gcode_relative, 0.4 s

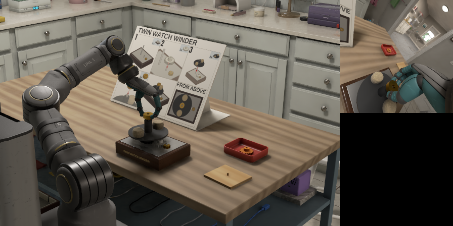R 470 211 129, 0 0 -100, 36 -93 0, 22, tips 12 22 104, 20 57 105, 5 57 105. Base. Camera -614 -857 732, 69 62 -37, 67 -74 0

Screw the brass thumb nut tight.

G91 G1 X0.1 Y-0.5 Z0.3 A-0.1 B-0.1 C13.0 S24.6
M100 (thumb) -4.5 -19.1 5.7
M100 (index) 1.2 10.9 2.9
M100 (middle) -0.7 9.9 3.1
